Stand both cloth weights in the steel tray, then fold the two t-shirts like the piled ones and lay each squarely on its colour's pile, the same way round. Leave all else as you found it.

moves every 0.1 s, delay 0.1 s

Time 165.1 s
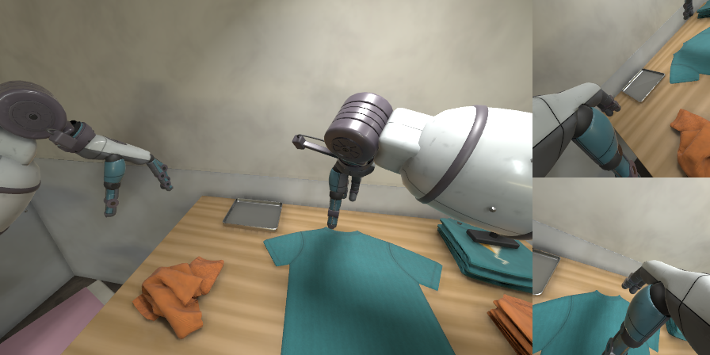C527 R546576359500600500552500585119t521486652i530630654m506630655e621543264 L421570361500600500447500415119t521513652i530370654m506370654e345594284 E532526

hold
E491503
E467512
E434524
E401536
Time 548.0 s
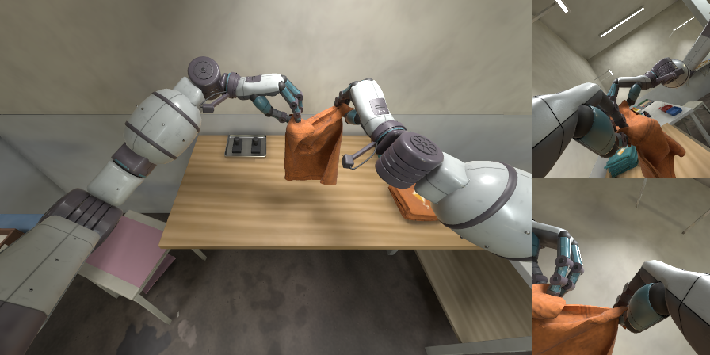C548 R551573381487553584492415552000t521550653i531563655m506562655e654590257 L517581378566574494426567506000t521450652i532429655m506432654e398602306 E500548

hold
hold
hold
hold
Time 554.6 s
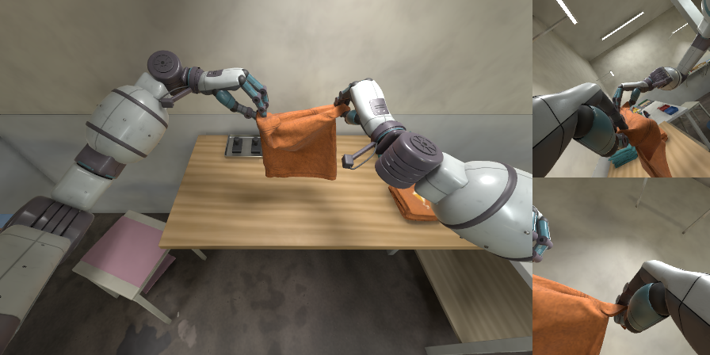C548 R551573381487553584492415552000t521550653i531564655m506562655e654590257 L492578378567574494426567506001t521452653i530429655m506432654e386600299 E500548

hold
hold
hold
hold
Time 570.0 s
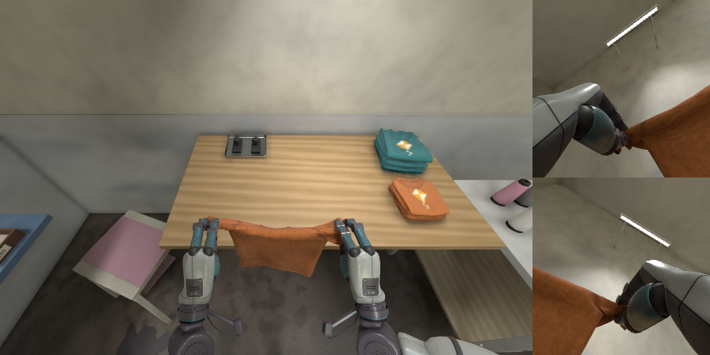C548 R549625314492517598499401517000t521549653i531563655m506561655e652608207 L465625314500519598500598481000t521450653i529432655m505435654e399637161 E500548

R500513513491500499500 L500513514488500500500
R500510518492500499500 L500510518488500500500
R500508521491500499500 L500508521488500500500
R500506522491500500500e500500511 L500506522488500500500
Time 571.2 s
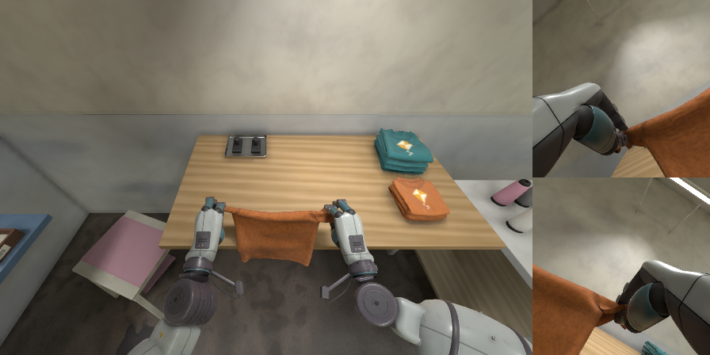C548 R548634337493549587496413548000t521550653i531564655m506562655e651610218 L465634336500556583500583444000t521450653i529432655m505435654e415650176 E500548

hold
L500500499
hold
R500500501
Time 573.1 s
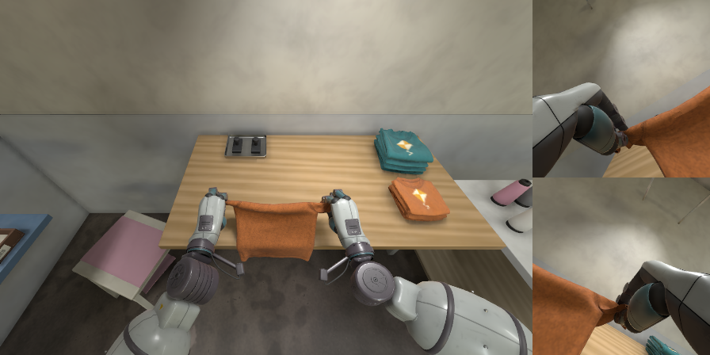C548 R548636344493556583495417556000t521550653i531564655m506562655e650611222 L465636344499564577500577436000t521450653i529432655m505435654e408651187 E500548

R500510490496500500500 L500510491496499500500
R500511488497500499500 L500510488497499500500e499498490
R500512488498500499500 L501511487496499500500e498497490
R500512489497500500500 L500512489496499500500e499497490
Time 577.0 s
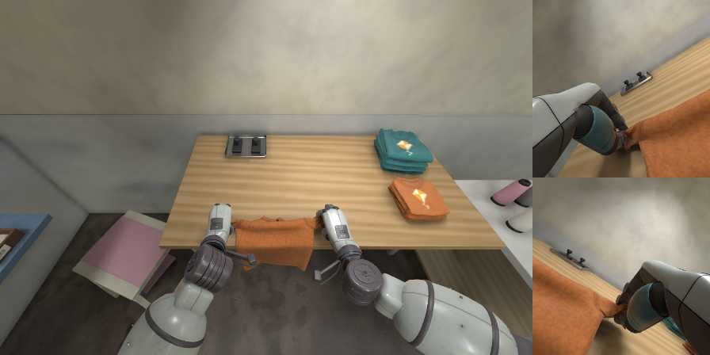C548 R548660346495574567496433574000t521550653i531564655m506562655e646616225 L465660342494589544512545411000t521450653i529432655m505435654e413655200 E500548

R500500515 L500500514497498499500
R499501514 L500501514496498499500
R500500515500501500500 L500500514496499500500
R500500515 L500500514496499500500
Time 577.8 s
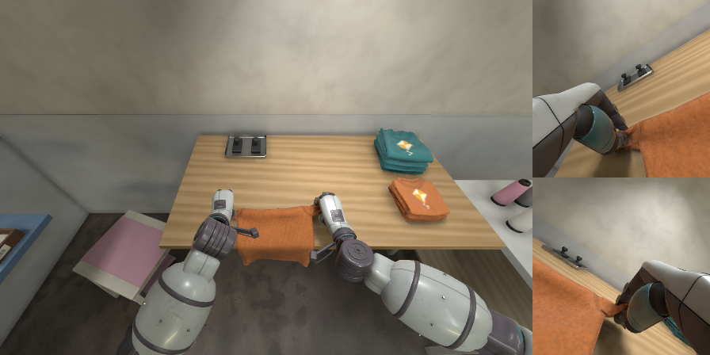C548 R548660359496574567496433574000t521550653i531564655m506562655e642619233 L465660353494594534517534408000t521450653i529432655m505435654e420658217 E500548

R500500515500501500500 L500500514496498499500e504500520
R500500513 L500500513497499500500e504500519
R500500511 L501500511497499500500e504500515
R500500509 L500500508e504500512
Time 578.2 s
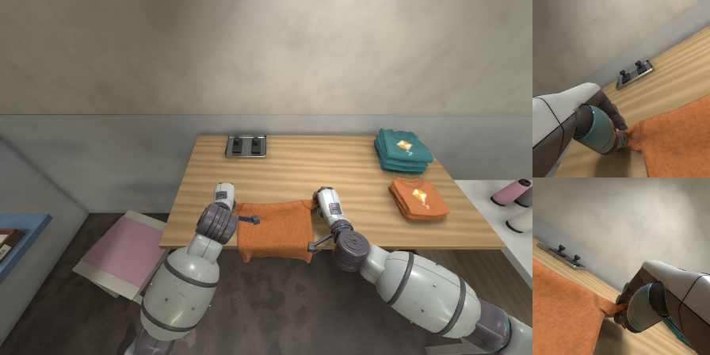C548 R548660365497574567497433574000t521550653i531564655m506562655e640621236 L465661359494596529519529406000t521450653i529432655m505435654e422658224 E500548

R500499507 L500499506499499500500
L500500503
R500499501
hold
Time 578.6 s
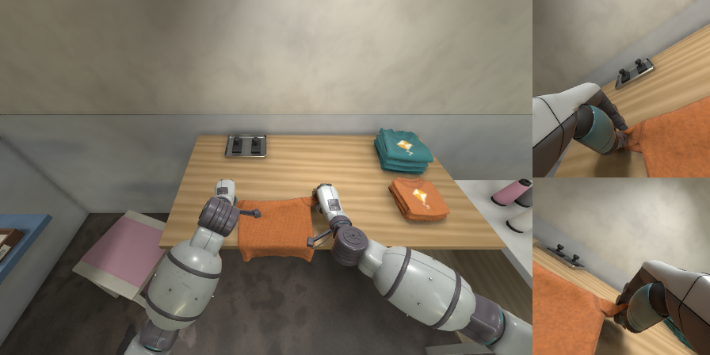C548 R548660367497574567497433574000t521550653i531564655m506562655e639621238 L465660361494596527521528406000t521450653i529432655m505435654e423658226 E500548

L500500500
hold
hold
hold
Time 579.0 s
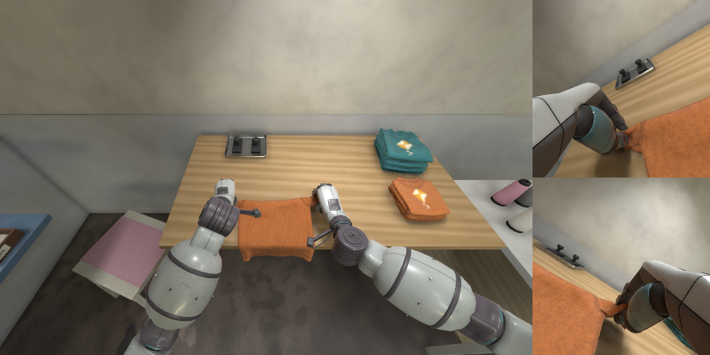C548 R548660368497574567497433574000t521550653i531564655m506562655e639621238 L465660361494596527520528406000t521450653i529432655m505435654e423658227 E500548

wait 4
R500500502 L500501502499500499500
R500500505 L500501505
R500500508 L500500508499500500500
R500500510 L500501510498500500500
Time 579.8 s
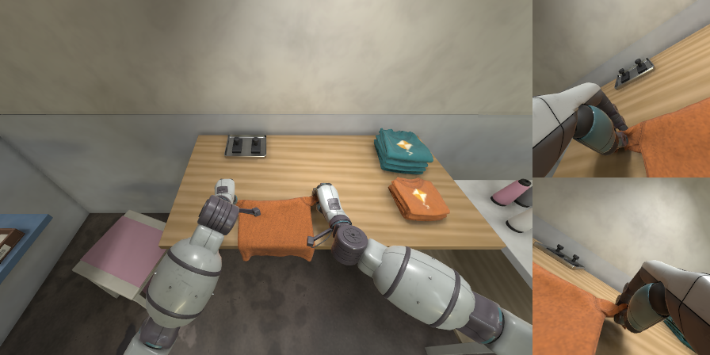C548 R548660369497574567497433574000t521550653i531564655m506562655e639621239 L465661363495596526521527406000t521450653i529432655m505435654e423658229 E500548

R499500510 L500501510
R499500509 L500500510499500500500
R500500507 L500500507499500500500
R500500505 L500500505
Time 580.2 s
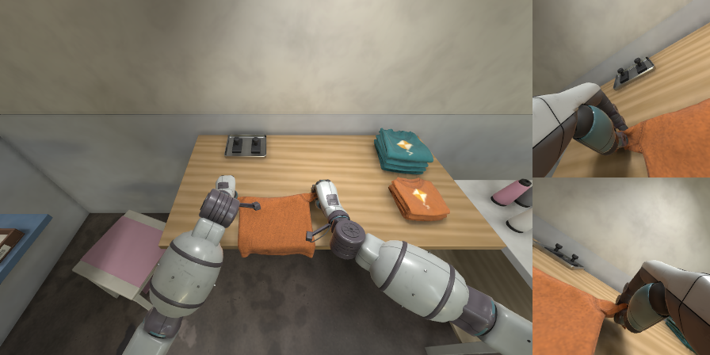C548 R547660373497574567497433574000t521550653i531564655m506562655e637622241 L465661367494597524521525405000t521450653i529432655m505435654e424657233 E500548

R500500503
hold
hold
hold
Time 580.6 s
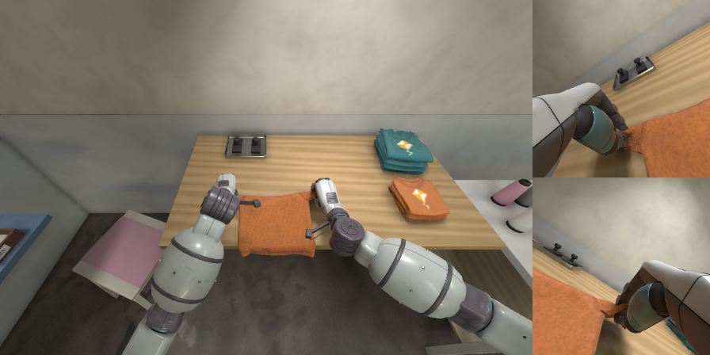C548 R547660374497574567497433574000t521550653i531564655m506562655e637622242 L465661367495597524521524405000t521450653i529432655m505435654e424657233 E500548

Rt503526489i498483492m500491495 Lt504474489i500519492m501507497
Rt502511495i499497497m499503498 Lt502489495i500506496m501496499
Rt500484500i499520501m499522500 Lt501517501i501481501m501478502
Rt500468501i499534500m500538502 Lt501528501i500467500m501473501
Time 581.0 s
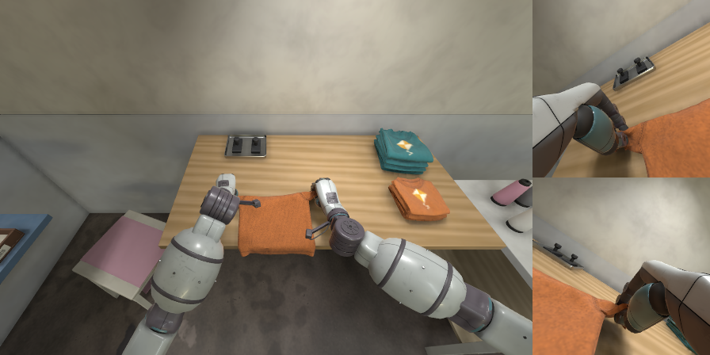C548 R547660374497574567497433574000t521551652i531567655m505564654e637622242 L465661367495597524521524405000t521449652i530431655m505432653e424657233 E500548

Rt501465502i499532500m501532501 Lt501535502i500470500m500470501
Rt500477500m501518499 Lt500523500m500484500
Rt500485500i500506499 Li500496499m500492499
Rt500486500 Lm500498500
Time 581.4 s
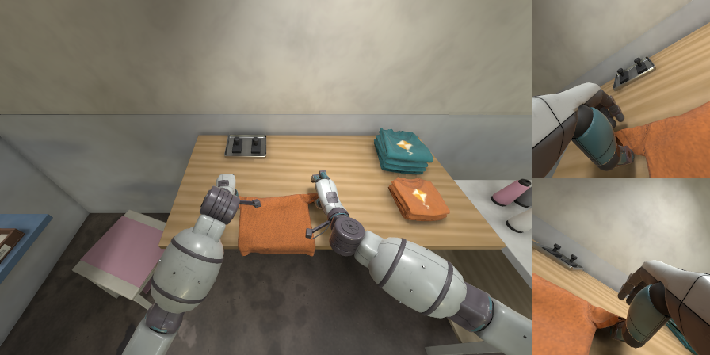C548 R548659374497574567497432574054t522525652i530600655m506599655e637622242 L465661367495597524521524405062t522483654i530399655m506401655e424657234 E500548

Rt500485501 Lt500501500m500499500
Rt500484501
Rt500483500
Rt499482500
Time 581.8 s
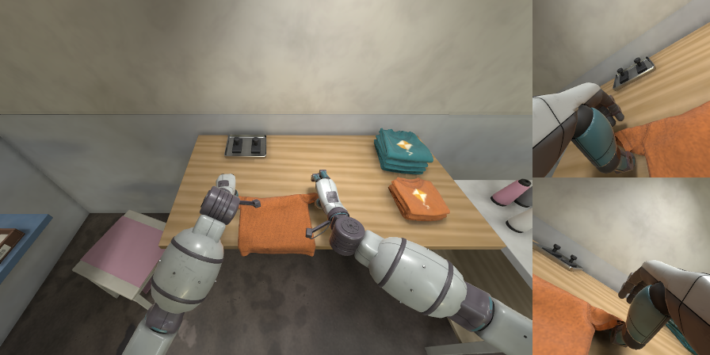C548 R548659374497574568497432574057t522522653i530600654m506600654e637622242 L465661367495597524521524405065t522485653i530400654m506400655e424657234 E500548

Rt499482500
Rt499481500
Rt499480500
Rt499480500
Rt500480500
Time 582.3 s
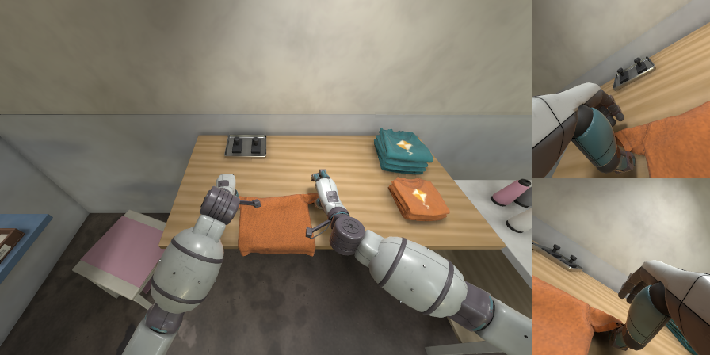C548 R548658375497574568497432574060t521519652i530600654m506600654e637622242 L465661367495597524521524405065t522485653i530400654m506400655e424657234 E500548

R502504499t500480500
R504503498t500480500
R508502498t499480500 L499496501
R512501496 L498491501
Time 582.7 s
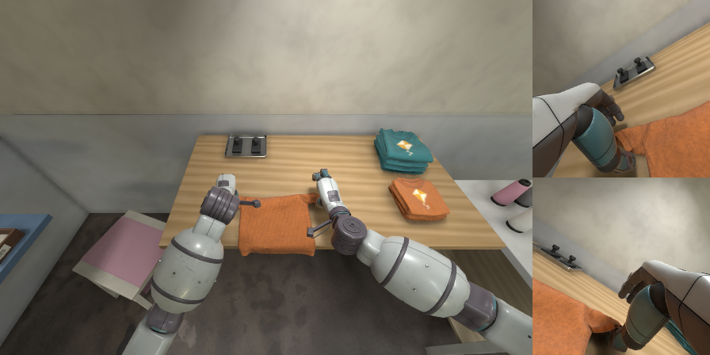C548 R549657374496574567497433574064t524515653i530600654m506600654e638621242 L465661367495597524521524405065t522485653i530400654m506400655e425657233 E500548

R518501495t496483499 L497487500
R520502494t494486499 L497487500
R514503496t493488499 L498492501
Rt493491499
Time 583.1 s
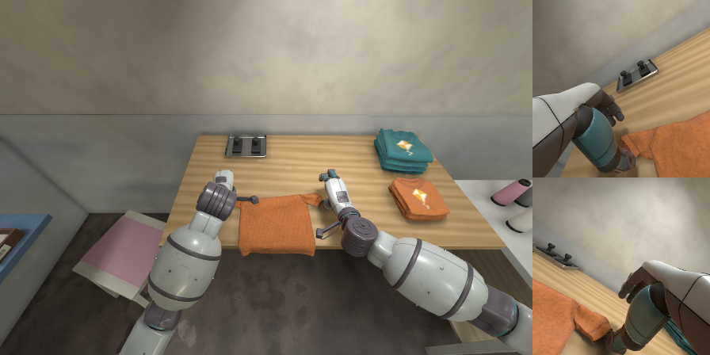C548 R555656372496574567497433574071t524508654i530600654m506600654e644616239 L464655368495597524521524405065t522485653i530400654m506400655e424657236 E500548

Rt493493499
Rt493495499
Rt494496499
Rt494497499 L501500500
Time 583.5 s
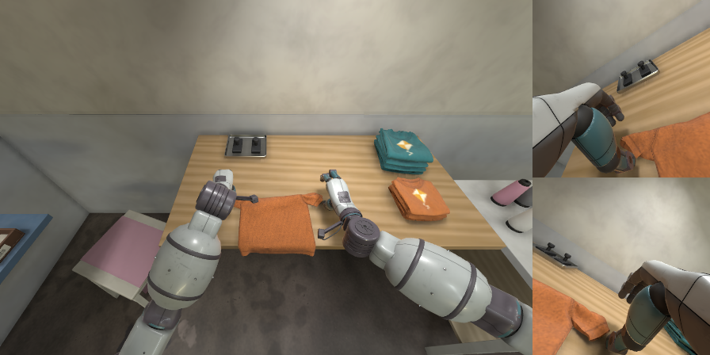C548 R556656372496574567497433574070t521509654i530600654m506600654e644616239 L464656368495597524521524405065t522485653i530400654m506400655e424657236 E500548

Rt495498499
Rt496499499 L501500501
Rt498500500
Rt499500500
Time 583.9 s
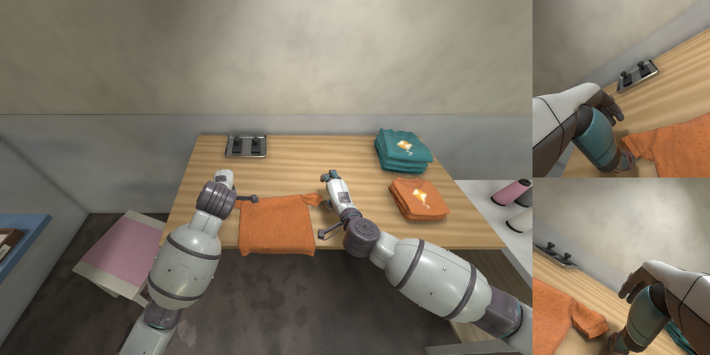C548 R556656372496574567497433574069t518511653i530600654m506600654e644616239 L464655368495597524521524405065t522485653i530400654m506400655e424657236 E500548

Rt500501500
Rt501501500
R502495500t502502500 L499494499
R503484499t502502500 L497483498
R503477494501500500500t502503500 L497477494503501500500e492497502
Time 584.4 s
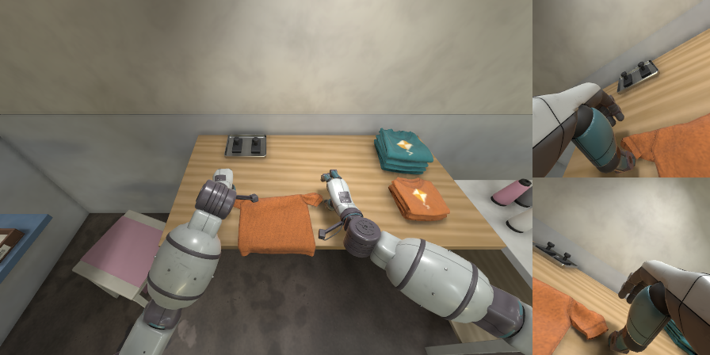C548 R557653372497574567497433574066t519513653i530600654m506600654e645614239 L463652367495597524521524405065t522485653i530400654m506400655e424656237 E500548

R501478488503500500500t502502500 L498479488507503500500
R498484480504499500500 L499486479511504501500
R496490472505499500500 L500492472514505502500
R493494465506499500500 L503496465515505502500
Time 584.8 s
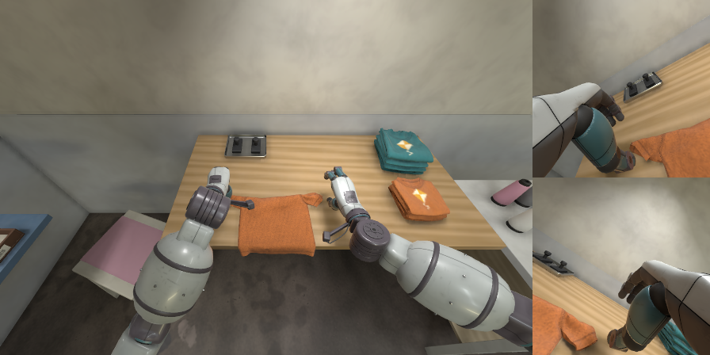C548 R556646364496570571496429570064t521515653i530600654m506600654e649610234 L463645360495592538515539409065t522485653i530400654m506400655e417656225 E500548

R492496460506499500500 L504498460515505502500
R491498458505499500500 L504500458515505502500e482492433
R490499457505499500500 L505501457516505502500e484488431
R489501458506499500500 L506502458516505501500e493486429
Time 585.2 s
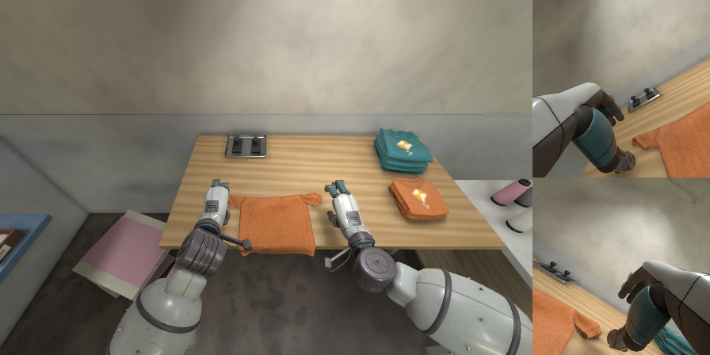C548 R552644346495564576495423564064t521515653i530600654m506600654e651609223 L465644343496581558507559419065t522485653i530400654m506400655e410654198 E500548

R489503459507499501500 L506504459516505501500e504485427
R489505458509499501500 L507505459516505501500e519482423
R488508456510499501500 L509508458516505500500
R488508462509499501500 L509509464513504500500e552480428
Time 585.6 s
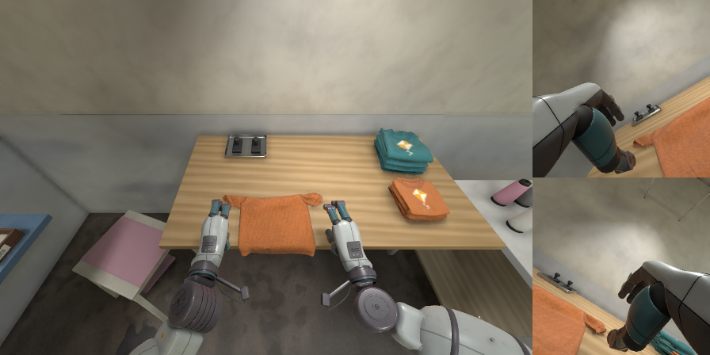C548 R548645328493554584495416554064t521515653i530600654m506600654e651611211 L469644326501565576501576435065t522485653i530400654m506400655e418646165 E500548

R492508474506499500500 L508510474509503500500e545484451
R494508484504499500500 L505508484506502500500e539488468
R495507488503499500500 L504509488504501500500e525490478
R495506487503499501500 L504508487504501500500e498491487
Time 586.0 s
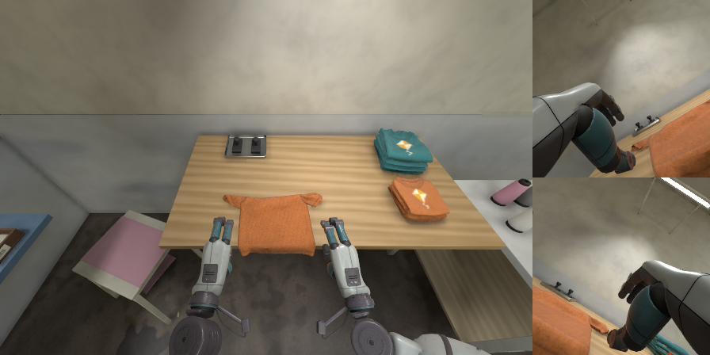C548 R545648319491548588495412547064t521515653i530600654m506600654e649612206 L471647317503557582499582443065t522485653i530400654m506400655e434640149 E500548

R495505485503499501500 L505506486505502500500
R494508483504499500500 L505507485506502500500
R492511481506499500500 L506510482509503499500
R491513479507499501500 L508513480511504499500
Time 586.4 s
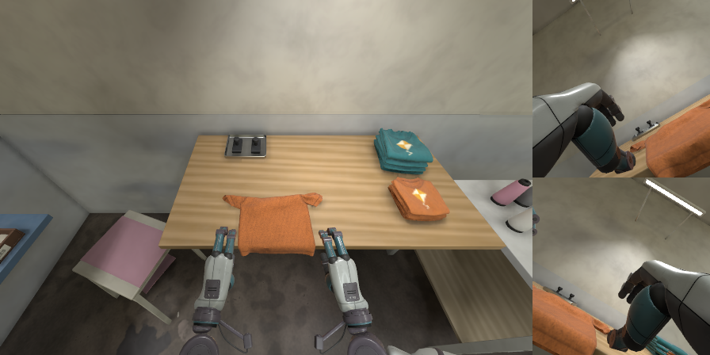C548 R542651311490541590495409541064t521515653i530600654m506600654e647614203 L474650311506548587498587452065t522485653i530400654m506400655e413637151 E500548

R491519480509499501500e488514494 L509518480512504499500
R491525482511499501500e484519497 L509525482514503499500
R492531486511499501500e480522499 L509532486514503499500
R493535490510498501500 L507535491513503499500
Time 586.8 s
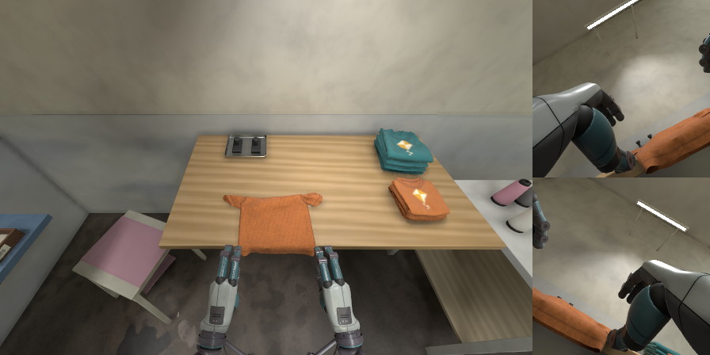C548 R538660303488527596496404527064t521515653i530600654m506600654e640622201 L478659303511530595497595470065t522485653i530400654m506400655e395636164 E500548

R495532495508499501500 L505533495510502499500e501512524
R497526498506499501500 L504527498507501499500e507511516
R499516499 L503517499504500499500
R500507499501500500500
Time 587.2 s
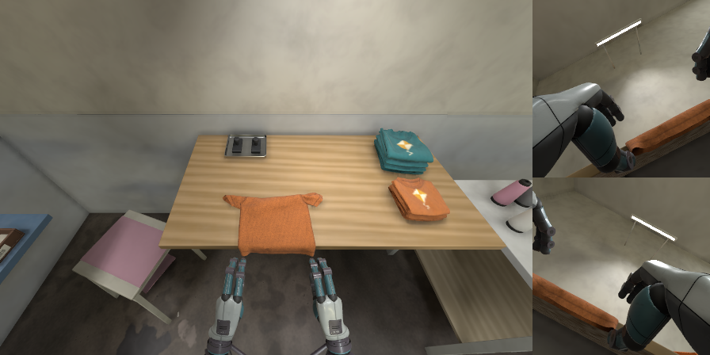C548 R537670302486517597497401517064t521515653i530600654m506600654e634628201 L480669301514518597498598482065t522485653i530400654m506400655e396640170 E500548

L500502500500500500500
hold
hold
R500501502 L499500502
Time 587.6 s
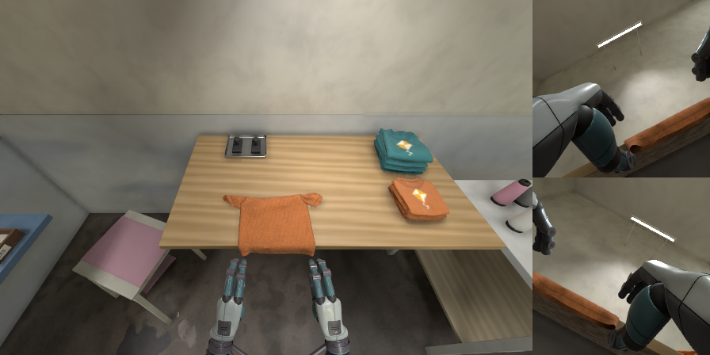C548 R537671302486517598497401516064t521515653i530600654m506600654e633629202 L480671301514517598498598483065t522485653i530400654m506400655e397641172 E500548

R500501504 L500501504
R500501505 L500502506
R500501506 L500502506
R500502506 L500501506
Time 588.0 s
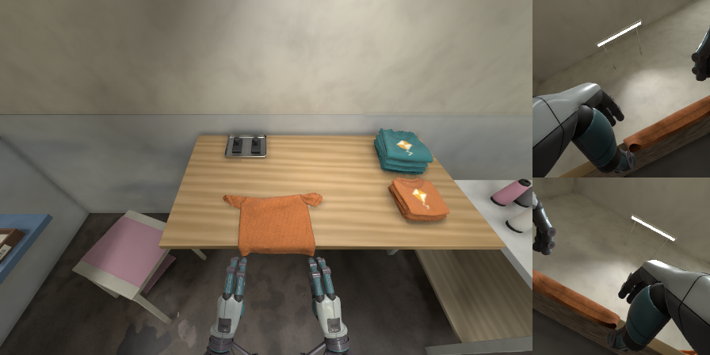C548 R536672304486517598497401517064t521515653i530600654m506600654e632630202 L480671303514518598498598483065t522485653i530400654m506400655e397642173 E500548

R500502506 L500501505
R500501505 L500501505
R500501505 L501502506
R500501505 L501502506
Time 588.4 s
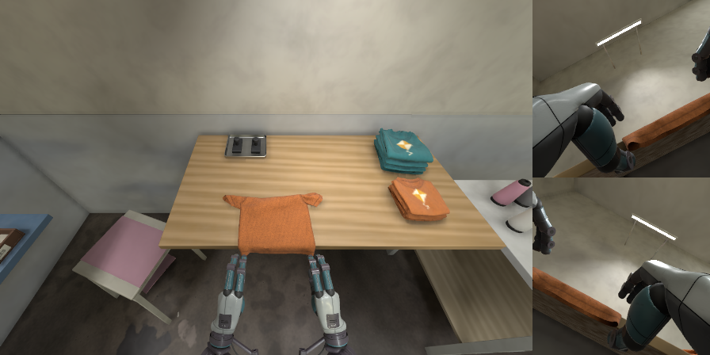C548 R537672306486517598497401517064t521515653i530600654m506600654e632630203 L479671305514518598498598483065t522485653i530400654m506400655e397642175 E500548

R500501506 L500501505
R500501506 L500500505
R500501506 L500500506
R500500506 L500501506
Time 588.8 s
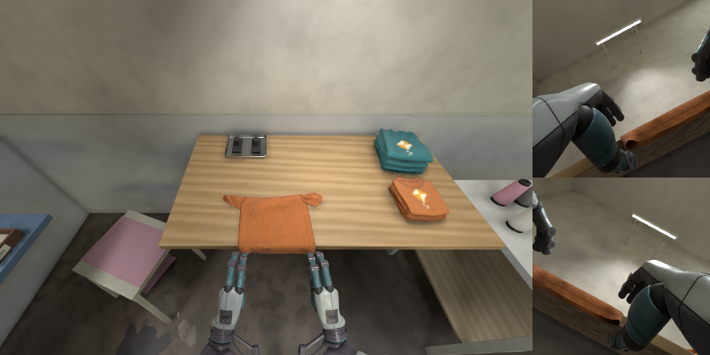C548 R536673308486517598497401517064t521515653i530600654m506600654e631631204 L480672308514518597498598482065t522485653i530400654m506400655e398643176 E500548

R500500506 L500501506
R500501505 L500501506
R501501505 L500501505
R501500506 L500500505e504502500
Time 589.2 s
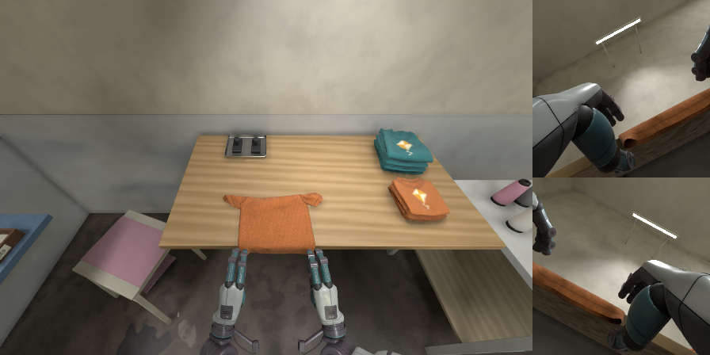C548 R536673311486517598497401517064t521515653i530600654m506600654e630632205 L480672311514518598498598483065t522485653i530400654m506400655e398644179 E500548

R500500506 L500500506
R500500506 L500500505
R500500505 L500500505
R500500505 L500500506
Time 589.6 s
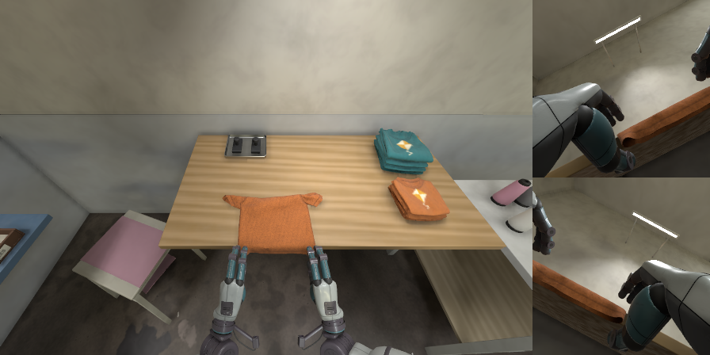C548 R537673314486517598497401517064t521515653i530600654m506600654e630632207 L480672313514518598498598482065t522485653i530400654m506400655e399645179 E500548

R500500505e500501506 L500500506
R500500506 L500500506
R500500506 L500500506
R500500506 L500500506
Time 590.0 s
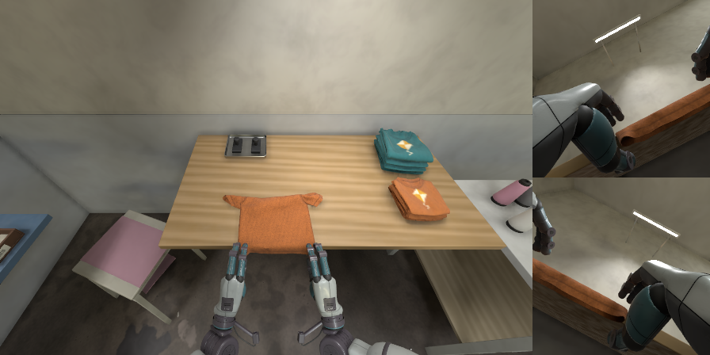C548 R536673316486517598497401517064t521515653i530600654m506600654e630632208 L480672315514518598498598483065t522485653i530400654m506400655e400646181 E500548

R500500506 L500500505
R500499506 L500499505
R500499505 L500499506
R500500505 L500500506
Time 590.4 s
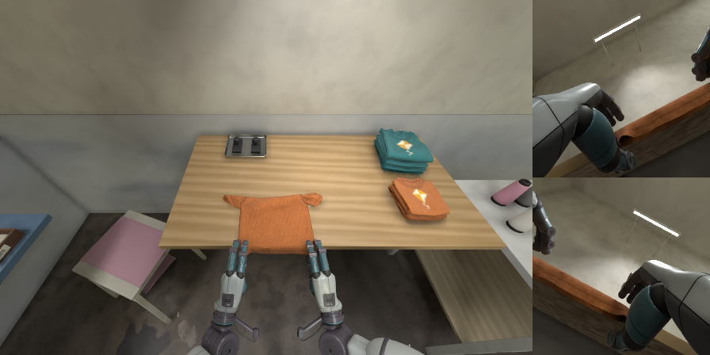C548 R537673319486517598497401517064t521515653i530600654m506600654e630633210 L480672318514518597498598482065t522485653i530400654m506400655e400646183 E500548

R500499505 L500499505
R499497505 L500497504
R499496504 L500496504
R500496503 L500496503
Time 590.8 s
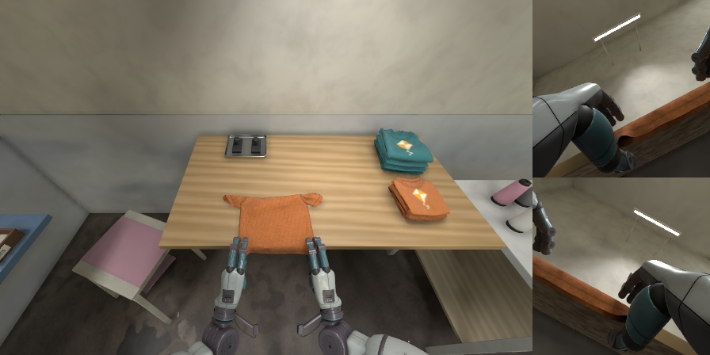C548 R536672321486517598497401517064t521515653i530600654m506600654e629633210 L480671320513518598498598482065t522485653i530400654m506400655e400647184 E500548

R501495503 L500495503
R500494502 L500495502
R500495501 L500495501
hold
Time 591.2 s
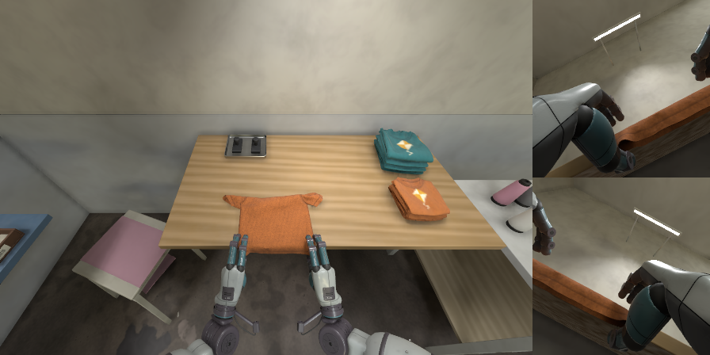C548 R536670322486517598497401517064t521515653i530600654m506600654e630632210 L480669321514518597498598482065t522485653i530400654m506400655e400647184 E500548

hold
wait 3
L499500500
hold
hold
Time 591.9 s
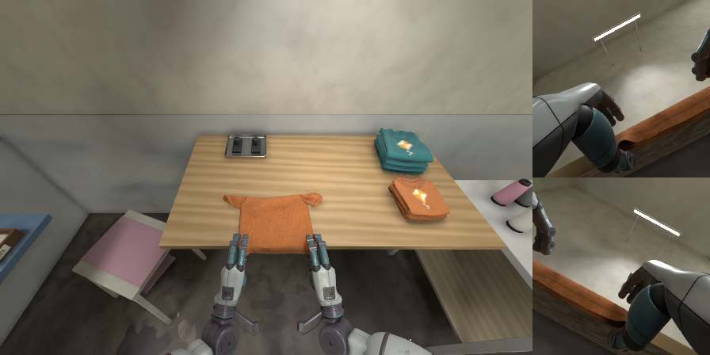C548 R536669322486517598497401517064t521515653i530600654m506600654e630632210 L479669321514518597498598482065t522485653i530400654m506400655e400647184 E500548

hold
R500498497t500502500i500499500m500499500 L500499497t500498500i500501500m500502500
R500497494t500505500i500495500m500495500 L500499494t500495500i500505500m500505500e501498493
R500498492t500505500 L500499492m500505500
R500499492t500505500i500495500m500495500 L500499492t500495500i500505500m500505500
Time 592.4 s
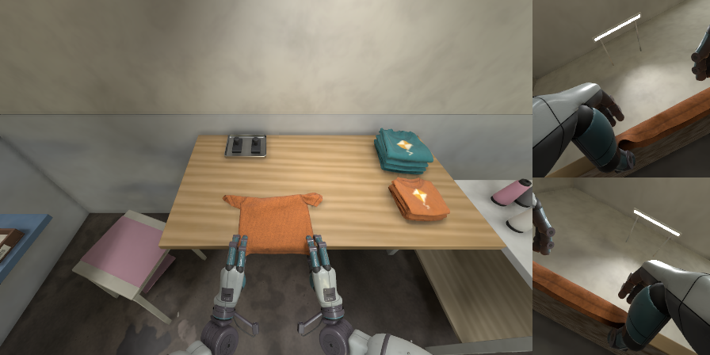C548 R536669320486517598497401517059t521518653i530597654m506597654e631632209 L479669319514518597498598482059t522482653i530403654m506403655e400646182 E500548

R500500493t500504500i500495500m500495500 L500500493t500496500i500505500m500505500
R500500495t500504500i500495500m500495500 L500499495t500496500m500505500
R500499497t500504500i500495500m500495500 L500499497t500496500i500504500m500505500
R500499498t500504500i500495500m500495500 L500499498t500496500i500504500m500505500
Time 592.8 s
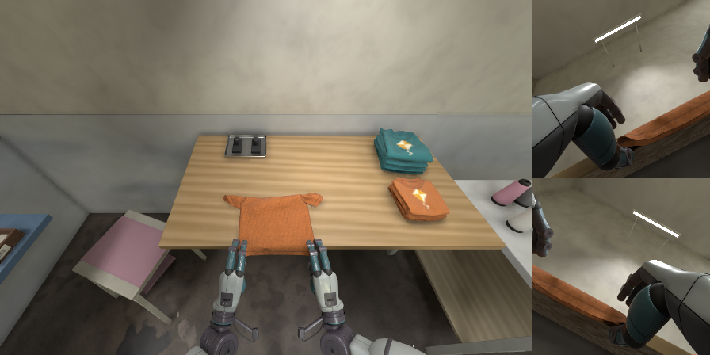C548 R536669317486517598497401517049t521522653i530592654m506592654e631631208 L479668317514518597498598482049t522478654i530408654m506409655e399645181 E500548

R500499499t500504500i500496500m500495500 L500499499t499496500i500504500m500505500
Rt500504500i500496500m500495500 Lt499495500i500504500m500505500
R500499500t500504500i500496500m500495500 L500499500t500495500i500504500m500505500
R500499500t500504500i500496500m500495500 L500499500t500495500i500504500m500505500
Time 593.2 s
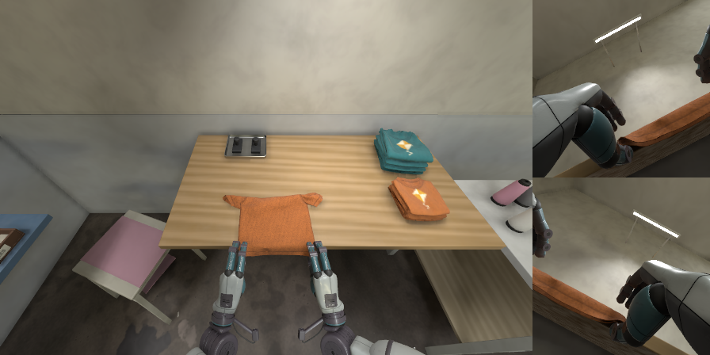C548 R536668317486517598497401517039t522527653i530587654m506586654e631631208 L479668316514518597498598482039t521473654i530412654m506415655e399645180 E500548

R500498500t500504500i500496500m500495500 L500499500t500495500i500504500m500505500
Rt500504500i500496500m500495500 L500499500t500495500i500504500m500505500
Rt500504500i500496500m500495500 Lt500495500i500504500m500505500
Rt500504500i500495500m500495500 Lt500495500i500504500m500505500
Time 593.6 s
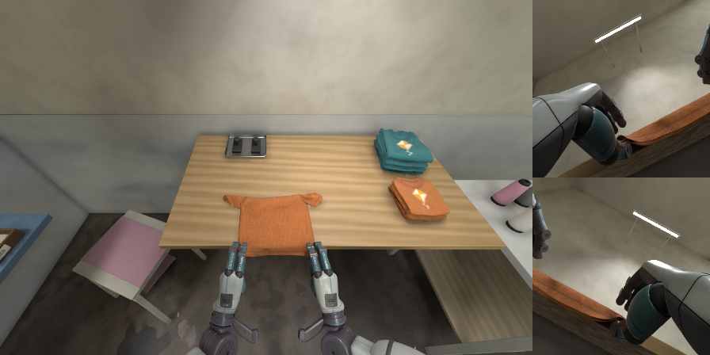C548 R536668317486517598497401517029t522531653i530582654m506579654e632631208 L479667316514518597498598482028t521467654i530417654m506421655e399645180 E500548

R500499500t500504500i500495500m500495500 L500499500t500494500i500504500m500505500
Rt499504500i500495500m500495500 Lt500494500i500504500m500505500
Rt499505500i500495500m500495500 Lt500494500i500504500m500505500
Rt500505500i500495500m500495500 Lt500494500i500504500m500505500
